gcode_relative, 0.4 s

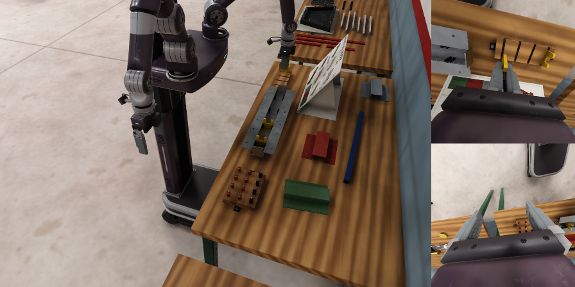R 113 -544 1168, 0 -1 -100, 0 100 -1, 94. L 381 350 1020, 0 1 -100, 0 100 1, 9. Base. Camera 601 -1171 1855, -28 68 -68, 93 36 -2

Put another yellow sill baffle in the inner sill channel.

T1 G91 G1 X0.4 Y-0.4 Z-0.2
T2 G91 G1 X8.8 Y-97.2 Z-0.2 A0.0 B0.0 C0.0 S0.4
